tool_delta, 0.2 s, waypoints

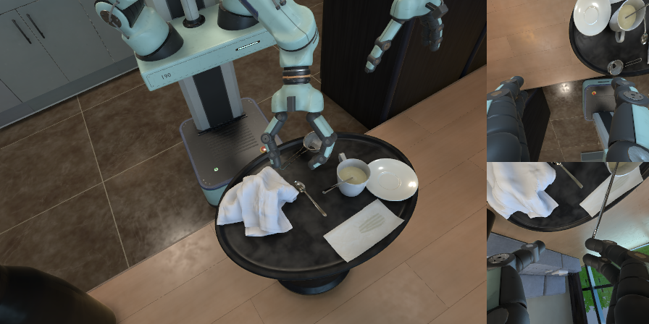R 36 578 434, -6 80 -60, 94 -16 -31, 69, tips 0 -53 177, 15 38 168, -15 38 168. L 336 523 715, 0 100 0, -93 0 -37, 152, tips 0 92 177, 15 -91 178, -15 -91 178. Camera 1486, -13 78 61, 99 16 0

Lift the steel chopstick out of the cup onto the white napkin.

R522538510496488513483t500510493i500490493m500490493 L500500500
